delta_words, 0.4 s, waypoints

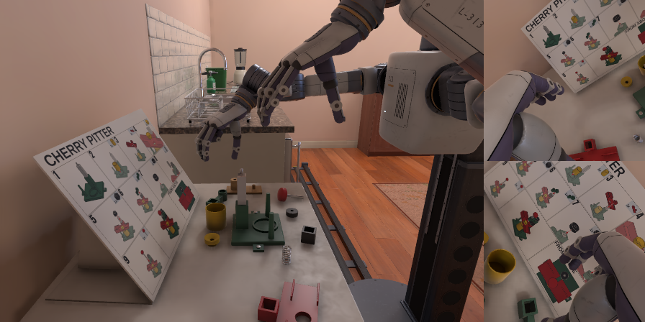R -59 246 755, -12 99 -8, -85 -15 -50, 70, tips 15 4 124, 23 89 125, 6 89 125, -10 40 66, -22 39 60. L 95 94 483, 0 100 0, 100 0 -1, 96, tips 15 12 123, 21 -106 124, 4 -106 125, -13 -107 122, -28 -104 102. Camera 402, 0 33 94, 100 1 0

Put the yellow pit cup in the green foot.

R left 8 down 82 near 92 tipnear 2 ccw 12 tipleft 3 open 1t500500500i500500500m500500500r500500500l500500500 L right 0
